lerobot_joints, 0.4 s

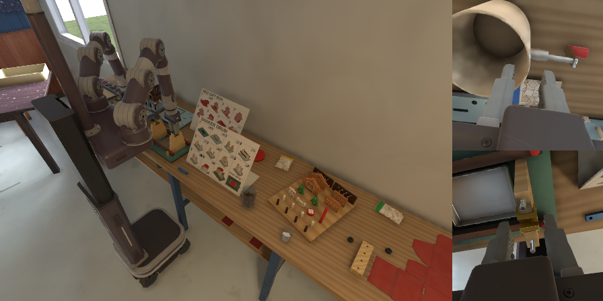R joints -28 53 -4 124 -1 7 29, 359 -27 175, 0 0 -100, 1 -100 0, 36. L joints 44 48 20 92 0 21 135, 353 470 155, 0 -1 -100, 1 100 -1, 30. Torso joints 914. Base. Camera -279 -1008 993, 56 50 -65, 67 -75 0
{"right_j1.pos": -28.5, "right_j2.pos": 52.7, "right_j3.pos": -4.3, "right_j4.pos": 124.2, "right_j5.pos": -1.1, "right_j6.pos": 7.1, "right_j7.pos": 29.1, "right_grip.pos": 38, "left_j1.pos": 43.9, "left_j2.pos": 48.2, "left_j3.pos": 19.6, "left_j4.pos": 91.8, "left_j5.pos": 0.4, "left_j6.pos": 20.7, "left_j7.pos": 135.2, "left_grip.pos": 32, "t1.pos": 914.3, "forward.pos": 0.0, "left.pos": 0.0, "turn_left.pos": 0.0}

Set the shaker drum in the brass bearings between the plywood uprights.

{"right_j1.pos": -28.4, "right_j2.pos": 52.7, "right_j3.pos": -4.3, "right_j4.pos": 124.2, "right_j5.pos": -1.0, "right_j6.pos": 7.0, "right_j7.pos": 29.1, "right_grip.pos": 38, "left_j1.pos": 44.0, "left_j2.pos": 54.3, "left_j3.pos": 21.0, "left_j4.pos": 88.0, "left_j5.pos": -0.7, "left_j6.pos": 16.9, "left_j7.pos": 135.7, "left_grip.pos": 32, "t1.pos": 914.4, "forward.pos": 0.0, "left.pos": 0.1, "turn_left.pos": 0.0}
